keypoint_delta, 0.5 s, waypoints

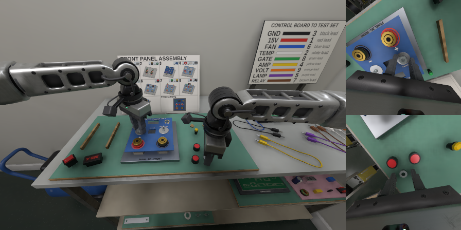R 117 347 229, 0 100 0, 22 0 97, 39. L -126 302 316, 0 100 0, -80 0 60, 31. Base. Camera 377, 0 60 80, 100 0 0

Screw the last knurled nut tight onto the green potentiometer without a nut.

R500504499506501528494501474
